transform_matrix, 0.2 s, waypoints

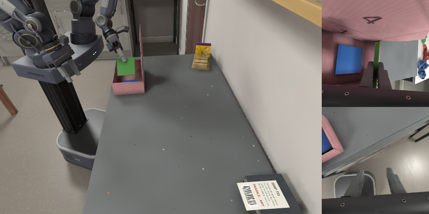R 329 -286 183, 35 0 -94, 1 -100 0, 44. L 435 -39 143, 63 -43 -65, 29 -65 70, 8. Base. Camera 929 -829 629, -27 70 -66, 94 34 -3
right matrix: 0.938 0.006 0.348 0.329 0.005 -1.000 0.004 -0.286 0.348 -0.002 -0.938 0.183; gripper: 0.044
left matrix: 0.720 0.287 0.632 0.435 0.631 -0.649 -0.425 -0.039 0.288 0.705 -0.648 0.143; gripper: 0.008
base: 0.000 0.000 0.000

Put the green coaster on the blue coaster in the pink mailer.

left matrix: 0.720 0.287 0.631 0.436 0.631 -0.649 -0.425 -0.040 0.288 0.705 -0.648 0.132; gripper: 0.000
